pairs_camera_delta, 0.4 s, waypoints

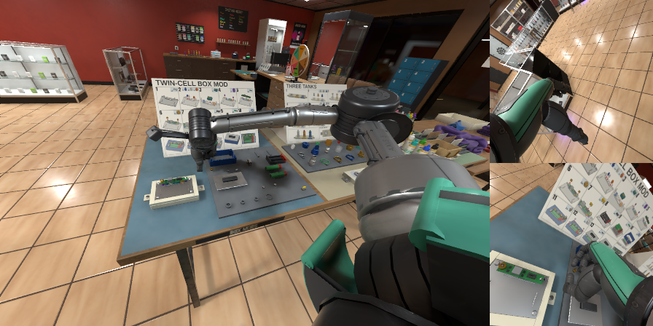R -149 9 547, -11 77 62, -18 -63 75, 7, tips 17 31 106, 18 63 107, 6 43 73, -10 40 66, -21 39 59. L -550 44 28, -9 80 59, 95 25 -20, 96, tips 15 12 123, 21 -106 124, 4 -106 125, -13 -107 122, -28 -104 102. Base. Head -40 30. Camera 399, 9 -81 -59

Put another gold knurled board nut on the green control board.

R: position x=+9 y=+0 z=+17 rotation rx=-2.4 ry=+24.0 rz=+16.5 grip=+2 thumb thumb_x=+0 thumb_y=-1 thumb_z=+0 index index_x=-1 index_y=+1 index_z=+0 middle middle_x=+0 middle_y=+0 middle_z=+1 ring ring_x=+0 ring_y=+0 ring_z=+0 little little_x=+0 little_y=+0 little_z=+0 | L: position x=+0 y=+0 z=+0
